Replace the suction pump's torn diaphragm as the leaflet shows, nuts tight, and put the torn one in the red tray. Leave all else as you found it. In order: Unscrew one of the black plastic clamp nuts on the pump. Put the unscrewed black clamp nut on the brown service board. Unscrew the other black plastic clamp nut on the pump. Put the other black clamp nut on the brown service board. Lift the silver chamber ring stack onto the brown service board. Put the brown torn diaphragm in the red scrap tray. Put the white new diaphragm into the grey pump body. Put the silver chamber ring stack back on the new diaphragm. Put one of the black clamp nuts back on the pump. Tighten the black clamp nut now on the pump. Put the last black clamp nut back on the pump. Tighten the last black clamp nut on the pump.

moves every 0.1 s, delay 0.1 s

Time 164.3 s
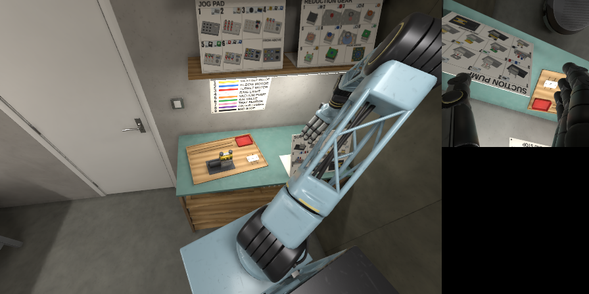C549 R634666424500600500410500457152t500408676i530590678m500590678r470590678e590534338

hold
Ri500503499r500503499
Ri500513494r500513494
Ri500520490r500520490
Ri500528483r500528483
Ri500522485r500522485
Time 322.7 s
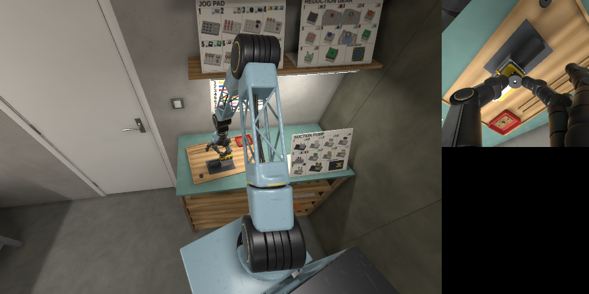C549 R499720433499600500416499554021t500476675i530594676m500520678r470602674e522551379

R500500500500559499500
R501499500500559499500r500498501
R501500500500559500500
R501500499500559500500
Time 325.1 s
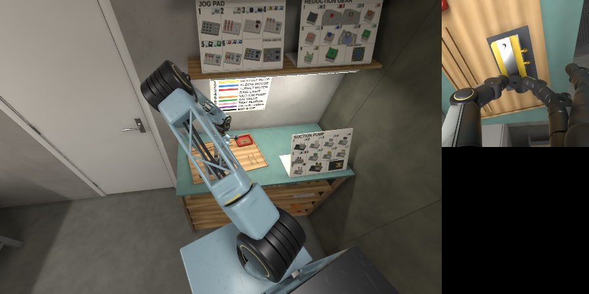C549 R499720432500600500495500400021t500476675i530594676m500520678r470599675e461566364

R500499500500499500500t500508497m500488496r500499500
R500499501500498500500t500503499m500496499
R500499501500497500500t500499500m500501500r500501500
R500499500500494500500r500501500
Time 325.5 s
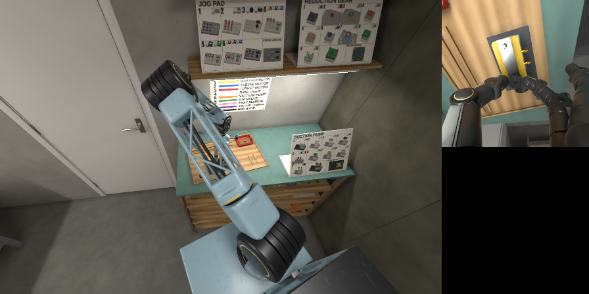C549 R499720433500600500497500400022t500476675i530594676m500522678r470598675e461566365

R500500500500479500500t500499500
R500500500500462500500t500498500m500500499
R501500500500451500500t500496500i500504498m500503499r500503498
R500499499500449500500t500493500i500512494m500506499r500510494
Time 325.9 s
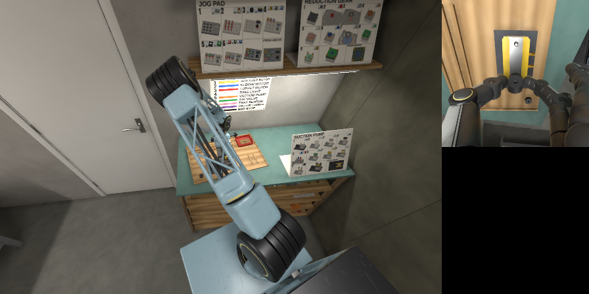C549 R499720433500600500533500406026t500474676i530594676m500524678r470599675e464563366

R500500499500448500500i500516491m500506500r500517489
R500500500500447501500t500498500i500521488m500503500r500518487
R500500500500446501500i500514491r500513490
R500499500500445500500i500511492r500509492
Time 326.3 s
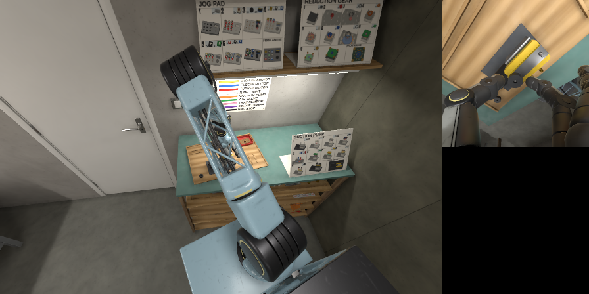C549 R499720433500600500588500453037t500469676i530615665m500529678r470616664e475558369

R500499500500444500500i500507494r500506495
R500499500499443500500i500506495
R501500500499442501500i500504497
R500500500499441501500i500502498
